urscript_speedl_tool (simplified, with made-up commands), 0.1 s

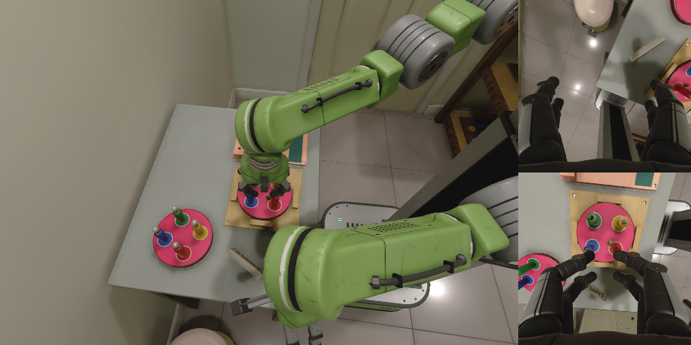R 8 565 300, 0 99 13, 100 0 -1, 25, tips 19 -21 146, 18 20 146, -18 20 146, -18 -21 146. L 49 532 56, 1 100 0, -26 0 96, 126, tips 18 74 147, 18 -74 147, -18 -74 147, -18 74 147. Base. Camera 696, -1 86 51, 100 1 0

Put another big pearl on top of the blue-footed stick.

right: speedl(in_tool([0.003, 0.030, 0.002, 0.13, 0.27, -0.67]), a=5)
right: rq_move(203)
right: set_thumb([0.000, 0.000, 0.000])
right: set_index([0.000, 0.000, 0.000])
right: set_middle([0.000, 0.000, 0.000])
right: set_ring([0.000, 0.000, 0.000])
left: speedl(in_tool([0.000, 0.000, 0.000, 0.00, 0.00, 0.00]), a=5)
left: rq_move(0)
left: set_thumb([0.000, 0.000, 0.000])
left: set_index([0.000, 0.000, 0.000])
left: set_middle([0.000, 0.000, 0.000])
left: set_ring([0.000, 0.000, 0.000])
set_base([0.000, 0.000, 0.00])
